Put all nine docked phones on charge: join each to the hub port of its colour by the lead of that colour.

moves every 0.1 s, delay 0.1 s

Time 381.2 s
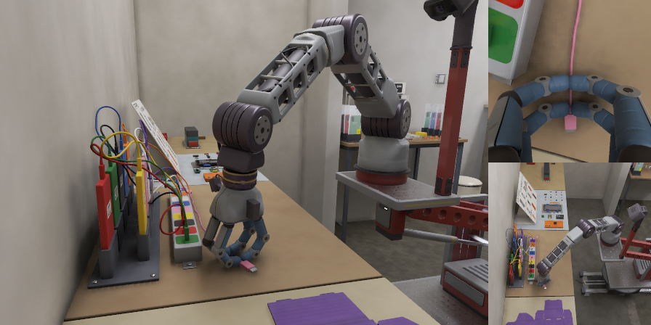C512 R495576396494599508580500560000t519494631i518505632m482508630r482492630e552473457

Rt500505497i500491496m500496498r500505498
hold
hold
hold
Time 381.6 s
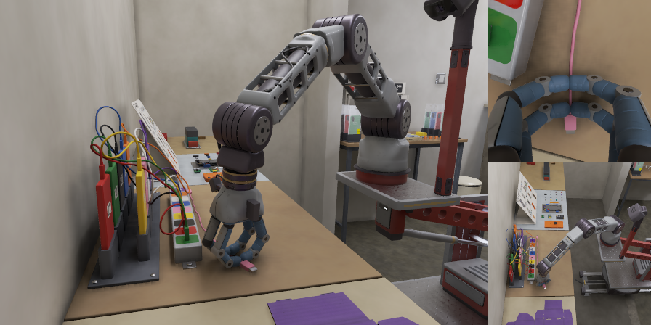C512 R495576396494599508580500560000t519494631i518505632m482508630r482493630e552473457

Ri500491495
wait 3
R499490502
R497478505501499501500
R493460514503495509500
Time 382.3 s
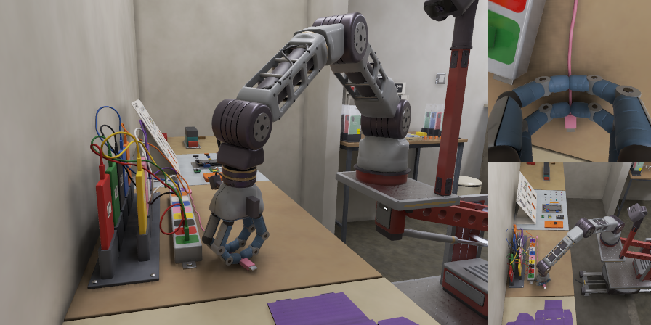C512 R495574397494599508580500560000t519494631i518505632m482508630r482493630e553473458

R490450523507489518500
R489450532510484526500
R488462536512481530500
R489471535512481531500
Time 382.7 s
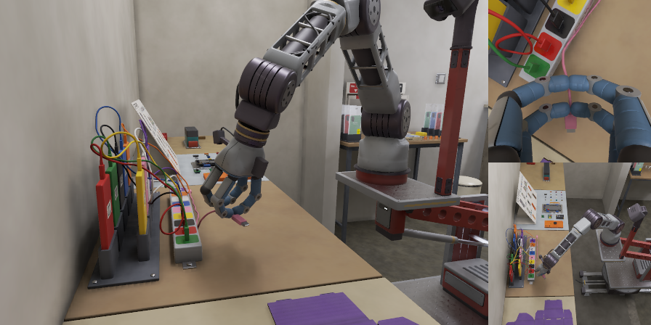C512 R489554408463592514566515574000t519494631i518505632m482508630r482493630e561457465

R489480532511482529500
R490485530510483527500
R490489529510484526500
R490492527510485525500
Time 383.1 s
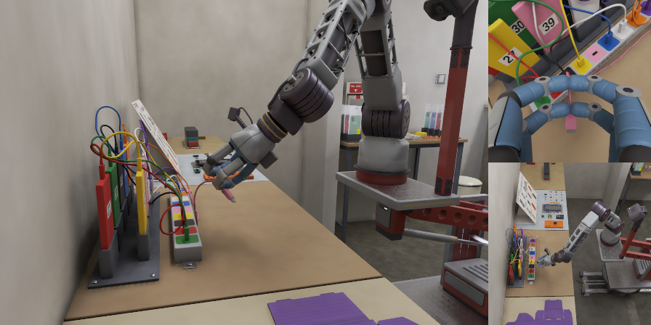C512 R482544424422562511533524591000t519494631i518505632m482508630r482493630e572443474

R487495527510485526500
R485496527510484526500
R482500526511482528500
R478504526511481530500
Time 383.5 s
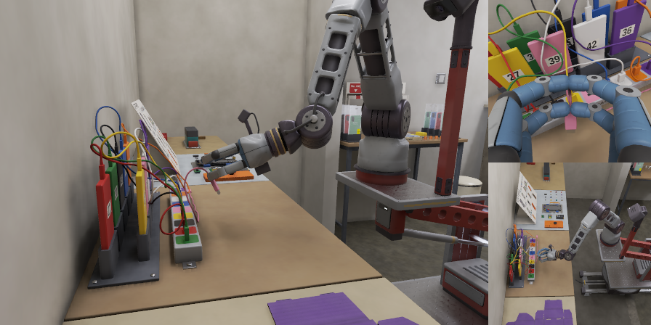C512 R475541435404526497502516599000t519494631i518505632m482508630r482493630e566445475

R474511521510482528500
R470516514508486523500
R471519508505490516500
R479516503502495508500
